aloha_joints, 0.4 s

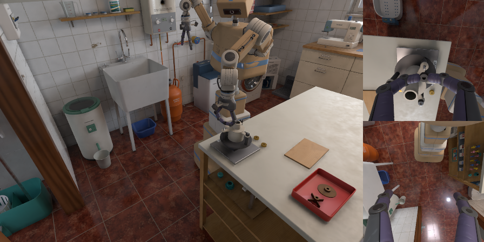R joints 148 0 -109 82 -84 58 75, 337 -83 387, 0 0 -100, 0 100 0, 126, tips 0 -74 146, 0 74 147. L joints -51 143 2 70 -36 48 -130, 426 551 159, -1 0 -100, 30 -95 0, 12, tips 0 16 129, 0 -13 130. Torso joints 517. Base. Camera 898 1207 702, -30 -78 -55, -92 39 -5
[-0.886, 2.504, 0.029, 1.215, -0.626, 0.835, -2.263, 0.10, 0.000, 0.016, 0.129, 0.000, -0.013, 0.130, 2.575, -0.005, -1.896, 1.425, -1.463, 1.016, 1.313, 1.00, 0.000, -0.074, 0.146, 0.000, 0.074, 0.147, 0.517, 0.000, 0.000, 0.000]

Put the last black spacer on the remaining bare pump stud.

[-0.937, 2.500, 0.039, 1.193, -0.586, 0.812, -2.268, 0.00, 0.000, 0.012, 0.127, 0.000, -0.006, 0.127, 2.575, -0.004, -1.896, 1.426, -1.463, 1.017, 1.313, 1.00, 0.000, -0.074, 0.146, 0.000, 0.074, 0.147, 0.517, 0.000, 0.000, 0.000]
